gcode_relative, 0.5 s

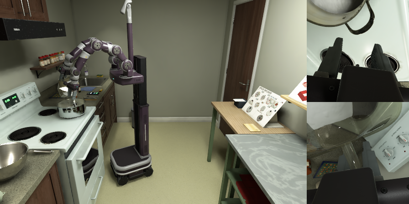R 605 -77 373, 43 -19 -88, 85 41 33, 18. L 551 187 281, 26 -9 -96, -49 85 -21, 50. Base. Camera 590 1860 808, -41 -84 -35, -90 43 0

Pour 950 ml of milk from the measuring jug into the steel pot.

T1 G91 G1 X13.1 Y-32.1 Z-17.6 A16.6 B6.3 C1.0 S0.4
T2 G91 G1 X0.1 Y-0.5 Z0.0
